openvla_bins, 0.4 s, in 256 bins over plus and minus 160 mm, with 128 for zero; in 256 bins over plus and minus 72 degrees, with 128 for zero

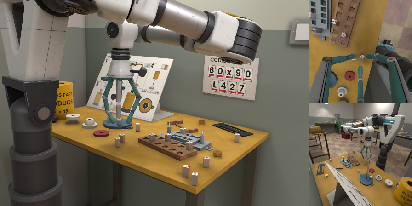R -111 61 945, -3 97 23, -85 9 -52, 41, tips 0 -27 199, 23 14 199, -24 13 199. Base. Camera 1162, 3 -97 -23

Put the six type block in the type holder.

125 147 132 128 131 129 60 128 128 128 128 128 128 128 128 128 128 128 128
